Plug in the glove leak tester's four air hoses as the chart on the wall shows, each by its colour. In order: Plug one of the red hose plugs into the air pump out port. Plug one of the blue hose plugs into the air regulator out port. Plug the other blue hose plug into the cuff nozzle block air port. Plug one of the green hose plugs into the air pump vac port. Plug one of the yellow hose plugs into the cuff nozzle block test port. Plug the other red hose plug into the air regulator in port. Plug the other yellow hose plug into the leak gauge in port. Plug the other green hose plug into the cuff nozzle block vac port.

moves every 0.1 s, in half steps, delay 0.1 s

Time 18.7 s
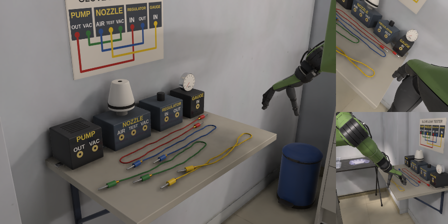C522 R599616549500600500418500558096t515488623i521606624m504606625r487607622e678523547

hold
Rm500498500
Ri498500500m500481499r500489501
Ri496500500m500456485r500458494
Ri495500500m502446462r502437467
Rm502461457r503451448
Ri498500500m502484471r502480459
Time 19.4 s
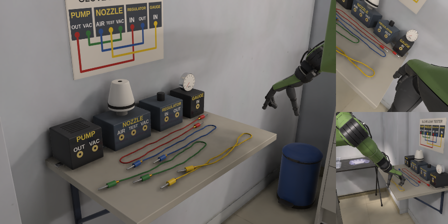C522 R599616549500600500418500558076t515488623i516605624m505551598r489548601e678523547

Rr501497481
Rm500499494r500499494
Rm500500495r500501495
Rr500501496 B500500502
B500500508
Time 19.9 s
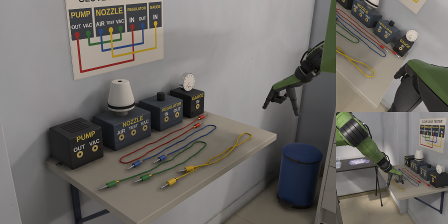C522 R599616549500600500418500558072t515488623i515606624m506543576r490539568e678523547

B500500516
B500500525
R498500500 B500500532
B500500540
B500500548
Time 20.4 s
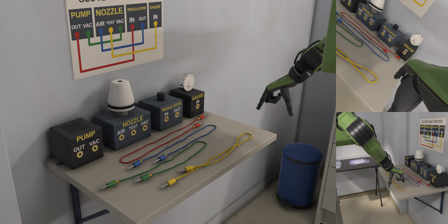C522 R592616548500600500415500552072t515488623i515606624m506544574r490540566e671523551

B500500555
R498498498 B500500561
B500500566
B500500571
B500500576
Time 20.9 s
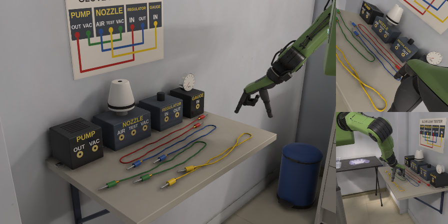C522 R570616541500600500406500534072t515488623i515606624m506544574r490540566e647523560

B500500581
B500500584
B500500586
B500500588
B500500589
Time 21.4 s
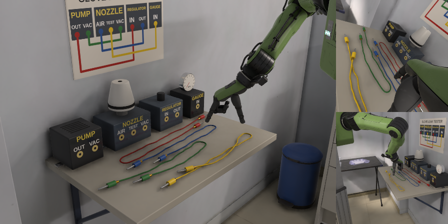C522 R542616524500600500400500506072t515488623i515606624m506544574r490540566e610523563

B500500589
B500500588
B500500588
B500500585
B500500582
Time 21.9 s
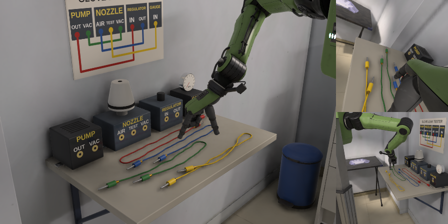C522 R517616493500600500404500472072t515488623i515606624m506544574r490540566e564523552

B500500578
B500500574
B500500568
B500500563
B500500556
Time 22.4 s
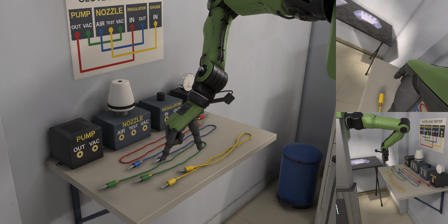C522 R506616468500600500413500450072t515488623i515606624m506544574r490540566e540523539

B500500550
B500500542
B500500535
B500500527
B500500519
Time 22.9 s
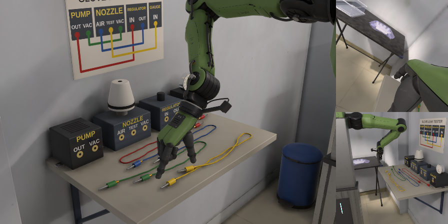C522 R502616449500600500423500436072t515488623i515606624m506544574r490540566e524523524

B500500511
R500502502 B503500504
B513500500
B527500499
B542500499
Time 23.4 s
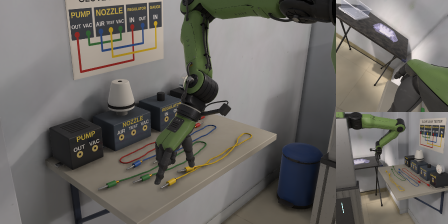C522 R500616443500600500426500433072t515488623i515606624m506544574r490540566e518524518

B553500500
B560500500
B562500500
B561500500
B554500501
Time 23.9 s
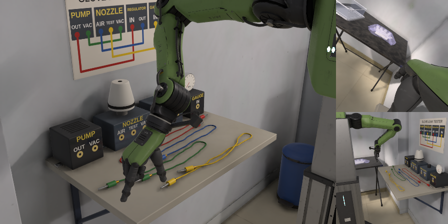C522 R478616424500600500426500433072t515488623i515606624m506543574r490540566e496523498

B543500501
B529500500
B514500499
B504500495
B499500485
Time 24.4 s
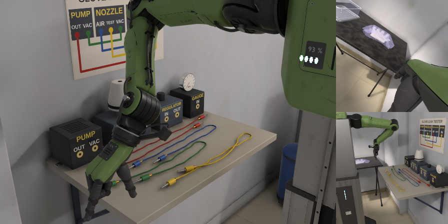C522 R466616412500600500426501433072t515488623i515606624m506544574r490540566e486523489

B499500472
B499500460
B500500449
B500500439
R502500502 B500500431
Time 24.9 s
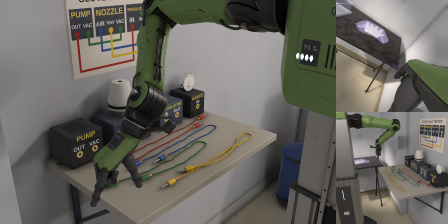C522 R468616425500600500419500441072t515488623i515606624m506544574r490540566e495523499

B500500425
B500500421
B500500419
B500500417
B500500418
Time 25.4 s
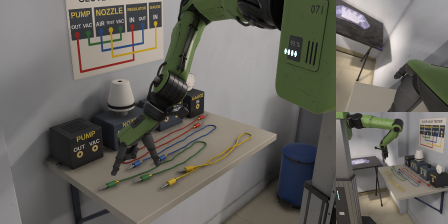C522 R479616457500600500405500467072t515488623i515606624m506544574r490540566e530524521

B500500421
B500500426
B500500433
B500500442
B500500451
